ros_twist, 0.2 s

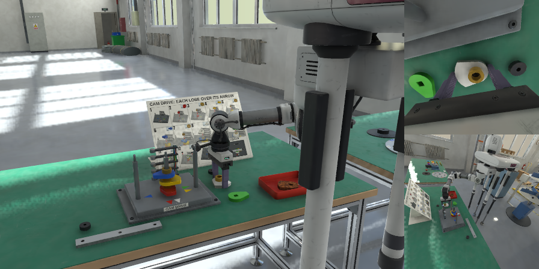R 685 -27 835, 0 0 -100, 98 -18 -1, 71. Base. Camera -263 643 1383, 81 -51 -30, -54 -84 -2

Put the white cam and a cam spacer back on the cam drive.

twist: {linear: {x: 0.000, y: 0.000, z: 0.060}, angular: {x: 0.00, y: 0.00, z: 0.00}}
gripper: {position: 0.055}
cmd_vel: {linear: {x: 0.000, y: 0.000}, angular: {z: 0.00}}
